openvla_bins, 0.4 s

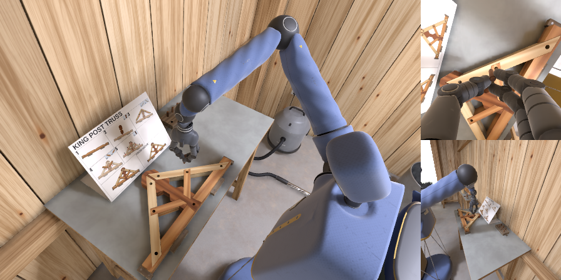R -113 69 1099, -9 64 76, 98 21 -6, 0, tips 0 -11 176, 15 14 179, -15 6 176. Base. Camera 1024, 10 -66 -74

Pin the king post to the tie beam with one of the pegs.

152 191 74 129 129 127 0 128 128 128 128 128 128 128 128 128 128 128 128
